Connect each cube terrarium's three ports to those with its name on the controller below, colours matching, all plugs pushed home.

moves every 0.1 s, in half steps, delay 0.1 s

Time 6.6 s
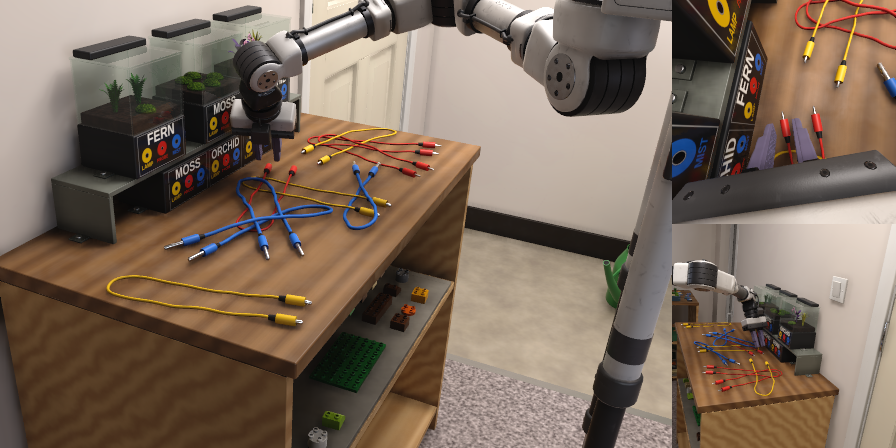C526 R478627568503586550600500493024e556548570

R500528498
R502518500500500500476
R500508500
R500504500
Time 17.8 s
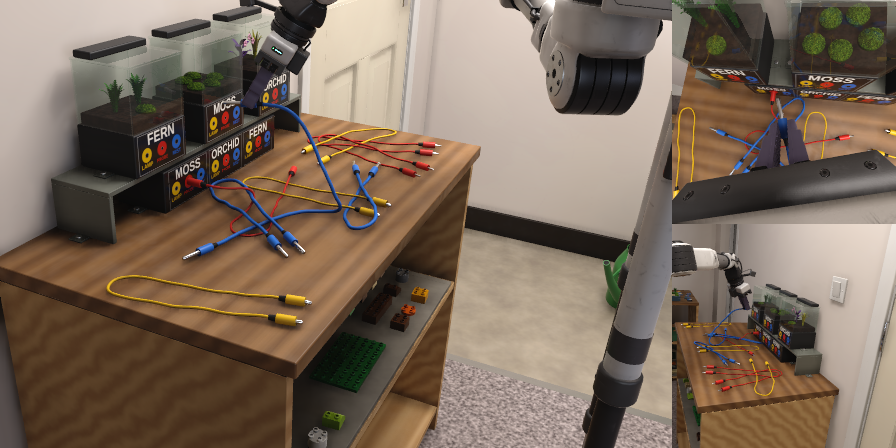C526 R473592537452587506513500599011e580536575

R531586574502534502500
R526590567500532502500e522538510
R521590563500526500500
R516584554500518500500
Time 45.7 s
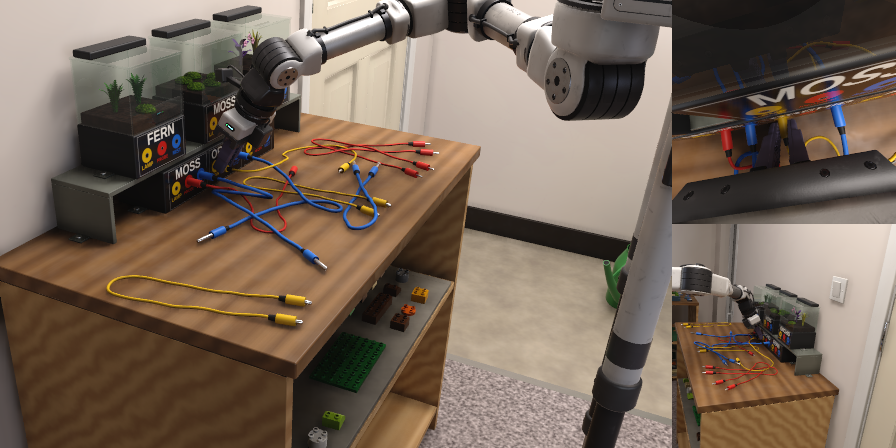C526 R458625549456587521542500591012e564552573

hold
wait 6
R502500500500500500513
hold
hold
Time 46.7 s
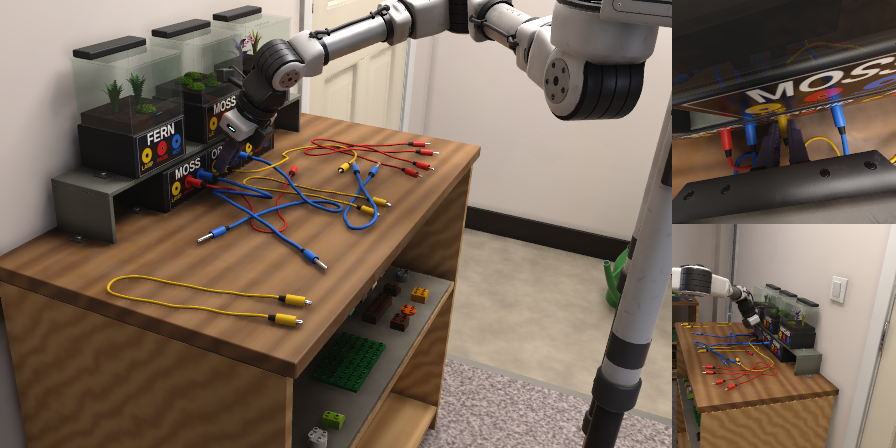C526 R458625549455587521542500591012e564552573

hold
hold
hold
R508492499
R518478497
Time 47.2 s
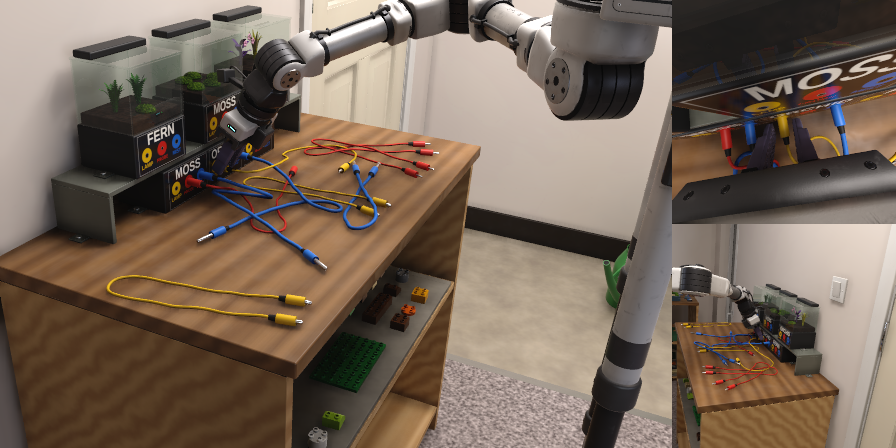C526 R459625549455587521542500591025e564552573

R541468501500496500500e542472509
R567466513500486500500e578466515
R583474522500470500500e607474518
R581484524500452500500e616486514
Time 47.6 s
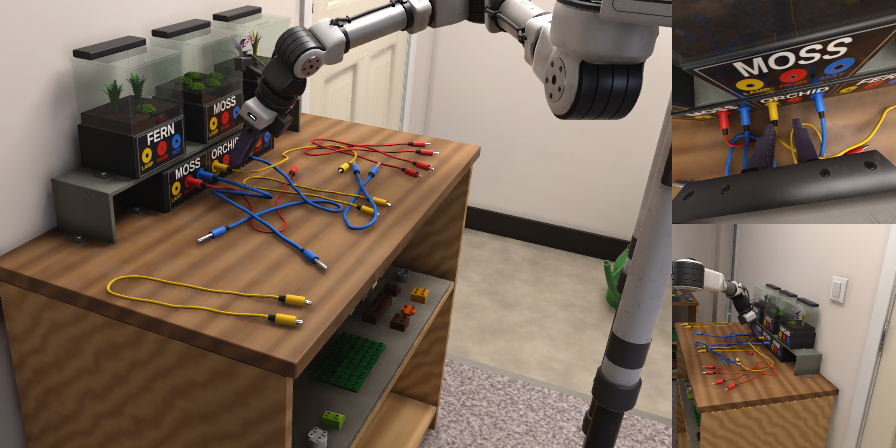C526 R469619550453587518536500593025e573547575

R573494520498438498500
R566496517498432498500
R562498516498428500500
R562498516500428500500
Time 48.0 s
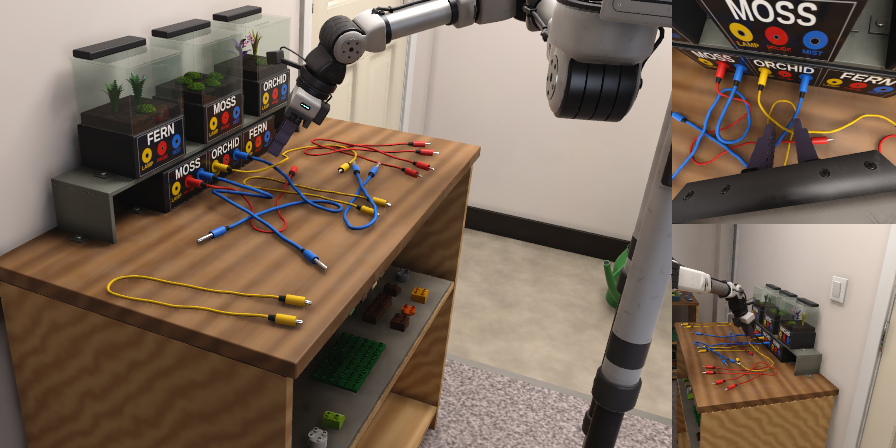C526 R483617554450587497495500600025e595546578

R562498516500426500500
R562498516500426500500e548552498
R564500515498426500500e540552497
R566500517498426500500
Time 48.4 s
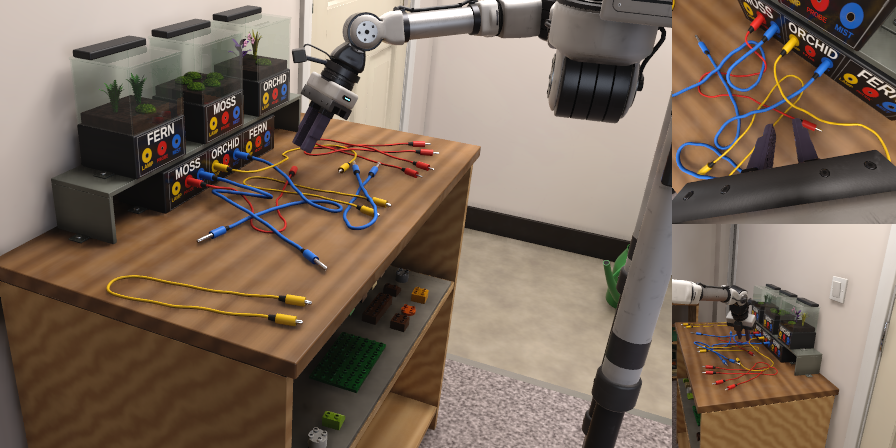C526 R495617558457586474448500585025e609556578

R566498517500426500500
R566500519500428500500e504522499
R566500519500428500500e496512501
R569500522500428500500e494510501
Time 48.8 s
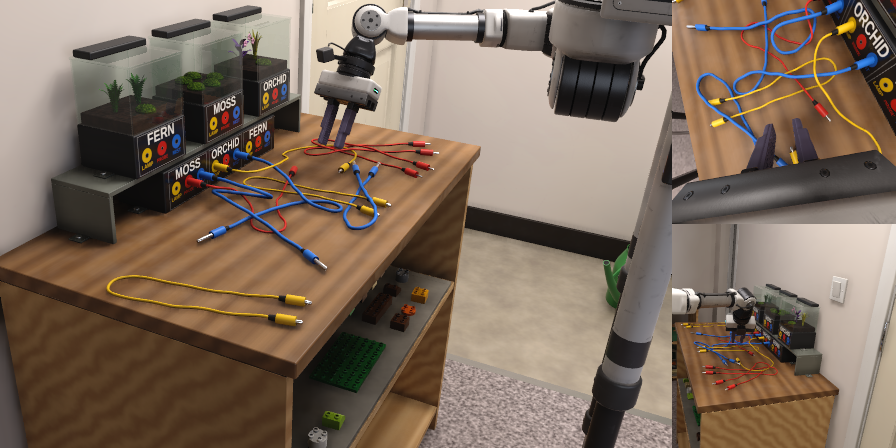C526 R508617562474586456414500550025e613563578

R567500523500426500500e488508502
R567502525500426500500e485500505
R567504525500426498500e484494503
R570504526500428498500e487492504
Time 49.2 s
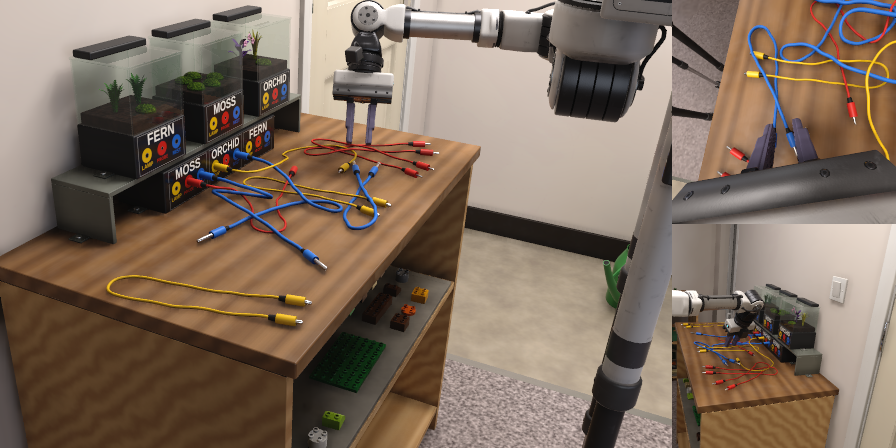C526 R522617567498586449400499502025e611565578

R568500527500428498500e490470502
R570506528500428498500e492444499
R568502531500430500500e495426497
R575508534500434500500e503428493
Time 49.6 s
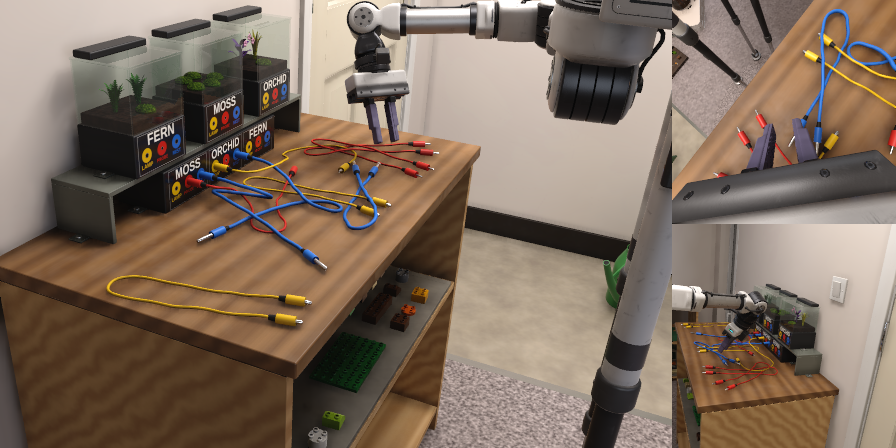C526 R536618573524586455411500454025e609559578

R575510534498442500500e511456494
R571516532500456498500e521482494
R557522526500472498500e526504495
R540524517e520508497
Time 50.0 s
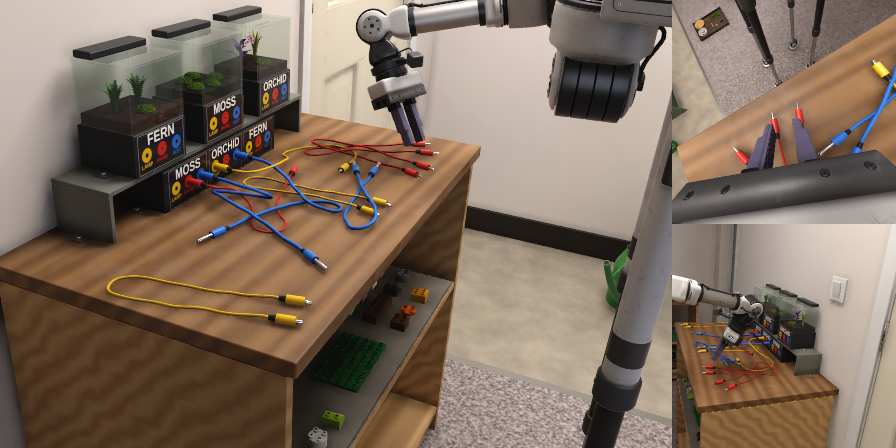C526 R550620579538586466433500426025e612550577

R522520510500496500500e514508498
R509512505e504504499
hold
hold
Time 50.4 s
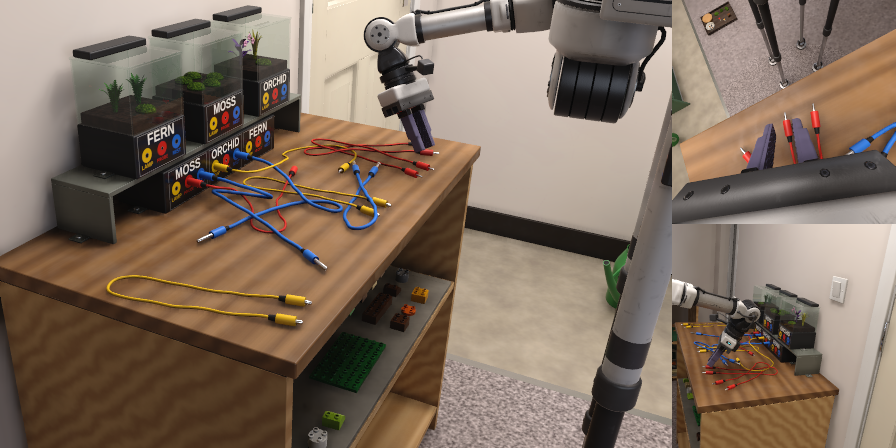C526 R554624581540586467436500423025e615551576

hold
hold
hold
R498500500
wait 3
R499516496500500502500
R499530494503502504500
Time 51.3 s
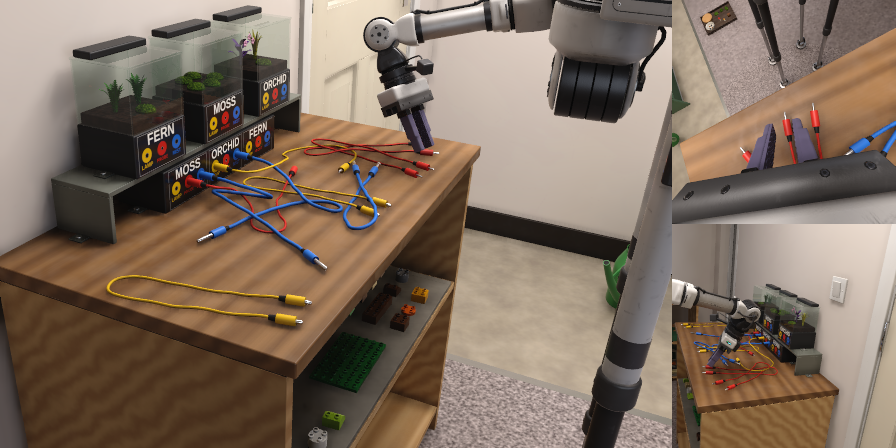C526 R554623581540586467436500423025e614551577

R499540496
R500536500
R500530500e494514503
R500520500500500500475e498502500
